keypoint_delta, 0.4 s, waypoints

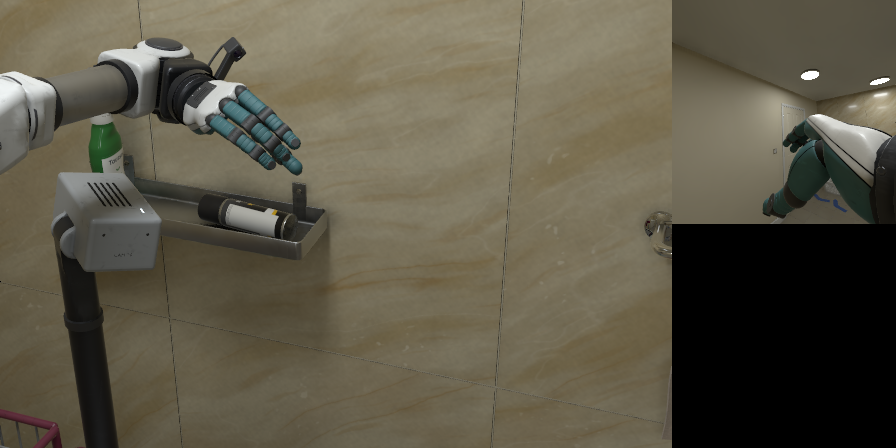R -56 516 1094, 73 52 -44, -2 -63 -77, 80, tips 15 2 125, 21 97 126, 4 95 125, -12 96 122. Camera 1944, -1 48 88, 100 1 0

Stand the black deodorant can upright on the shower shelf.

R481505553481519505519497516t500497500i500498500m500499500r500498500
